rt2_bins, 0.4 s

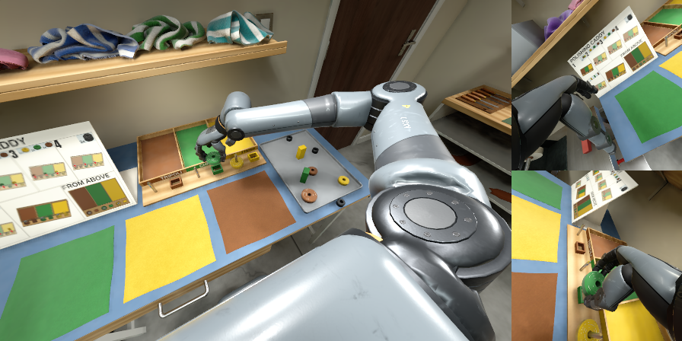R 564 -77 934, 0 0 -100, 56 83 0, 49, tips 17 13 124, 26 78 125, 6 80 124, -13 42 57. L 321 567 1106, 1 0 -100, -100 1 -1, 96, tips 17 13 122, 29 -106 123, 6 -107 125, -18 -107 121. Base. Head -26 52. Camera 118 -33 1391, 56 -27 -78, -44 -90 0

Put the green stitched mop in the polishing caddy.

0 139 176 123 128 129 148 164 128 128 128 128 128 128 128 128 128 128 128 128 128 128 128 128 128 128 0 128 128 128 128 128 128 128 128 128 128 128 128 128 128 128 128 128
